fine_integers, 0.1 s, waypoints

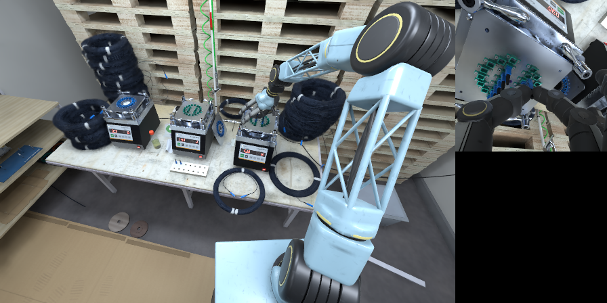R 822 1 344, 24 20 -95, -25 96 14, 0, tips 0 -11 175, 30 95 176, 0 10 178, -30 95 176. Base. Head -2 50. Camera 17 201 989, 65 -2 -76, -4 -100 0
82167,73,34359,-3398,28387,2551,0,0,-1145,17517,3034,9453,17617,0,1024,17773,-3035,9533,17591,0,0,0,-366,8649

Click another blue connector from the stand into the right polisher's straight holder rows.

81960,-120,33559,-3491,28345,2765,95,0,-116,17136,3034,9439,17622,0,-614,16951,-3034,9538,17586,-1,-2,7,-327,8622
